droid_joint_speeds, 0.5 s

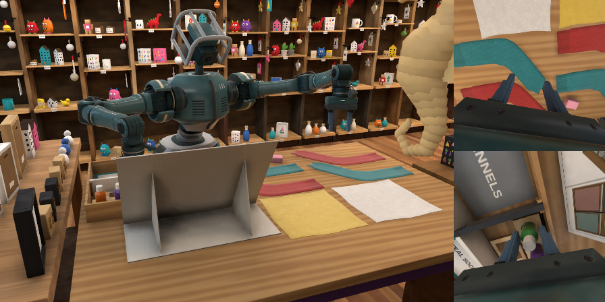R joints 100 71 -99 84 -86 91 -58, 462 -467 68, 0 1 -100, 94 -33 -1, 39. L joints 101 38 -83 61 -87 97 -11, 602 290 181, 14 -10 -99, -57 -82 0, 56. Torso joints 237. Base. Camera 1496 -788 560, -80 51 -33, 54 84 -1

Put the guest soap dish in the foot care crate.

[0.15, -0.03, 0.11, -0.05, 0.03, 0.26, 0.00, 0.65, 0.00, 0.00, 0.00, 0.00, 0.00, 0.00, 0.00, 0.49, 0.000, 0.000, 0.000, 0.000]
